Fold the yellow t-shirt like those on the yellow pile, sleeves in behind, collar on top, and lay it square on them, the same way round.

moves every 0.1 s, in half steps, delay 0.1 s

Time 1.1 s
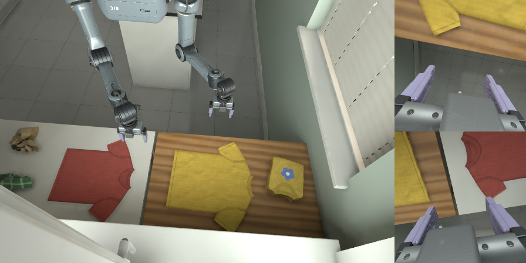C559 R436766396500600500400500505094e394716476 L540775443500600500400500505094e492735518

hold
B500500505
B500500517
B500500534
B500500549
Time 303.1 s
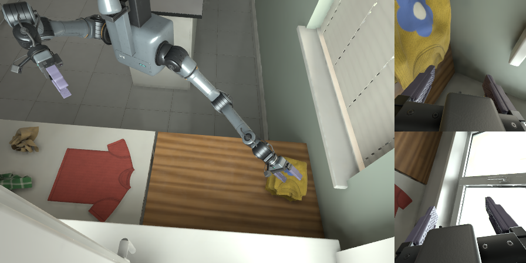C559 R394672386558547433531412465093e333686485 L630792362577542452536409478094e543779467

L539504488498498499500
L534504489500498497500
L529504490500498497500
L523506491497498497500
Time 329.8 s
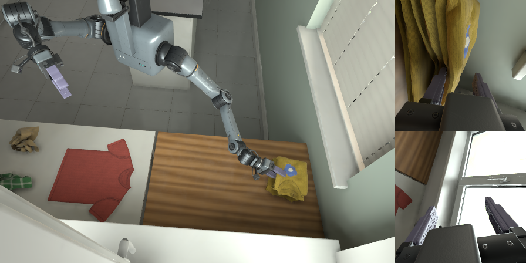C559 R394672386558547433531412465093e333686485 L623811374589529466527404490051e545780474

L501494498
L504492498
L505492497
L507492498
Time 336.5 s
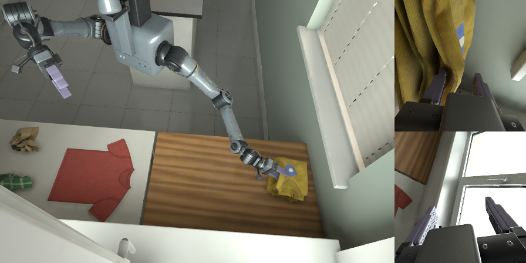C559 R394672386558547433531412465093e333686485 L626808373589529466527404490051e545779473

L502510501502498504500
L503512500502498504500
L501512498502500504500
L500512500503500505500
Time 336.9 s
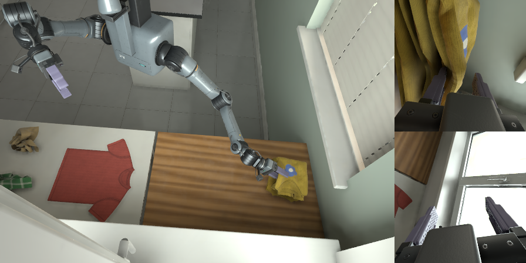C559 R394672386558547433531412465093e333686485 L626811373589532467530405489051e544780472

L502512501503500505500
L503512500502500504500
L501512498502500504500
L500512500501500506500
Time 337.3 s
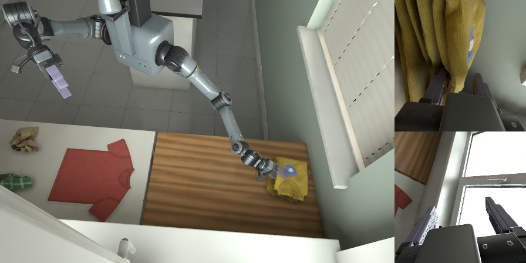C559 R394672386558547433531412465093e333686485 L627813373588536467533407487051e544780472

L502512501501500506500
L502510501502500504500
hold
L500504500
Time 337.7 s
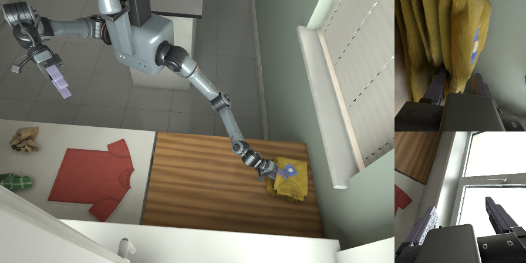C559 R394672386558547433531412465093e333686485 L627815373586539468536408486051e543781471

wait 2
L500500500500500500491
L499502502
L499502502500502500482
L499506502e505498507
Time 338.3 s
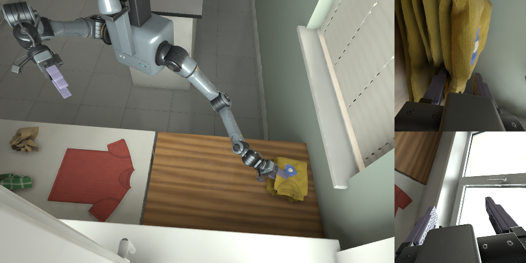C559 R394672386558547433531412465093e333686485 L627815373586539468536408486051e543781471

L497508500500502500473
L497508500
L496508499500500500490
L496510502500500500490
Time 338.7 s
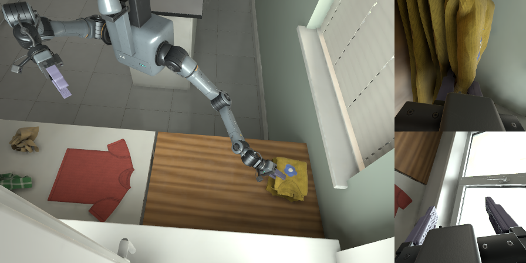C559 R394672386558547433531412465093e333686485 L626817373586539467536408486024e543781472

L496510502500500500492
L496510502
L496510502500500500495
L496510502500500500495
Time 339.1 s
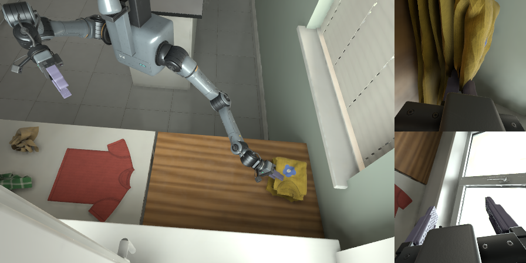C559 R394672386558547433531412465093e333686485 L625819373586539467536408486010e542782472

L497510503
L497508503
L496508502
hold
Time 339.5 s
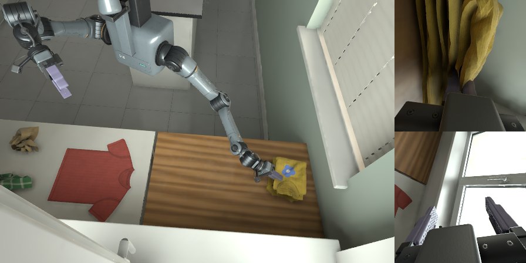C559 R394672386558547433531412465093e333686485 L625820373586538467536408486009e542782472

hold
hold
L497506503
L495506503
L492504504
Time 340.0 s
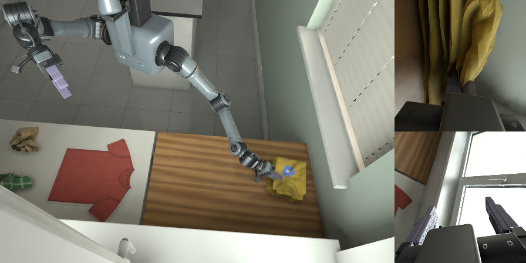C559 R394672386558547433531412465093e333686485 L624821373586538466535408486009e542783472

L489504504
L489504504
L489506504
L489506504
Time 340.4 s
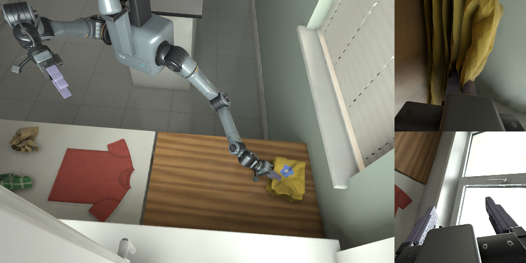C559 R394672386558547433531412465093e333686485 L623820374586538466535408486009e542783473

L489504504
L489506504
L491506505
L491506505
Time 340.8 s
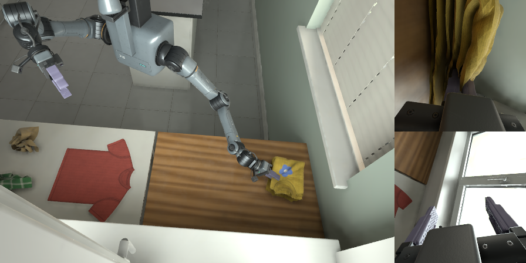C559 R394672386558547433531412465093e333686485 L621820374586538466535407486009e542783474

hold
hold
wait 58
L496506502500500503510
L496506502502498504500
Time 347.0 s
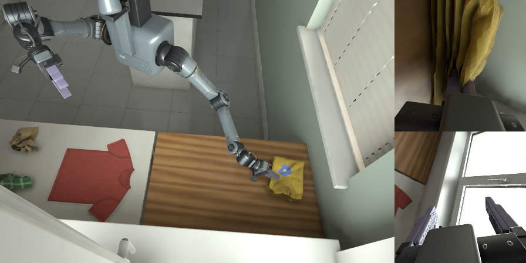C559 R394672386558547433531412465093e333686485 L621820374586538466535407486009e542784475

L493506502502498504518
L494502501
L496500502500500503527
L499500502
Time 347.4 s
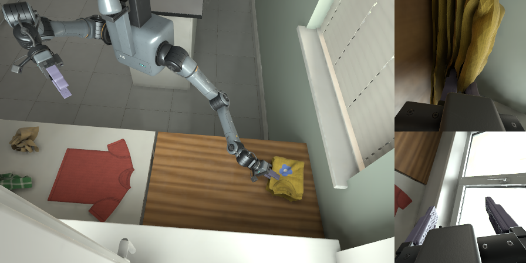C559 R394672386558547433531412465093e333686485 L621820374586539467537408486023e541784474

L499504504503500503510e506494502
L499502504
L499504504
L497502503
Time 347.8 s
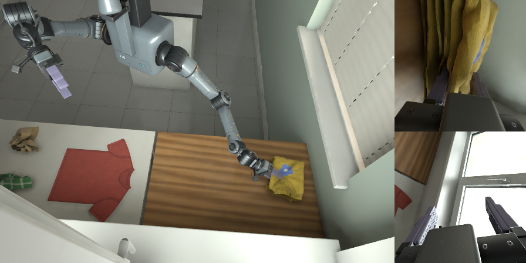C559 R395672386558547433531412465093e333686485 L622818374586539467536408486043e543783474

L499500502
L499500502
L499502502
L496504502
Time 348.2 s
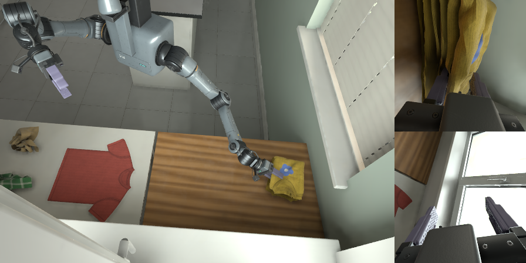C559 R394672386558547433531412465093e333686485 L622817374586539467537408486044e543782474

hold
L492504504
L489504504
L487504503
